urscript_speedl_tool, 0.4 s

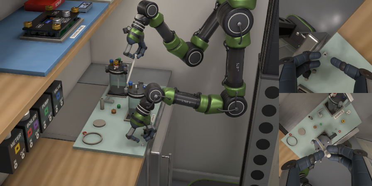R -19 803 1766, -4 100 8, 71 -3 70, 6, tips 0 -11 128, 12 11 130, -12 12 131. L 16 1073 1490, 7 100 3, -91 8 -40, 22, tips 0 20 130, 12 -19 131, -12 -19 131. Base. Camera 1117, 0 49 87, 100 0 0

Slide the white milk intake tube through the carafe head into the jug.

speedl(in_tool([-0.046, -0.027, 0.023, -0.03, -0.11, -0.08]), a=5) # right
rq_move(255) # right
set_thumb([0.000, -0.010, 0.007]) # right
set_index([0.000, 0.009, 0.003]) # right
set_middle([0.000, 0.005, 0.003]) # right
speedl(in_tool([0.001, 0.001, 0.000, 0.00, 0.00, 0.00]), a=5) # left
rq_move(210) # left
set_thumb([0.000, 0.000, 0.000]) # left
set_index([0.000, 0.000, 0.000]) # left
set_middle([0.000, 0.000, 0.000]) # left
set_base([0.000, 0.000, 0.000])
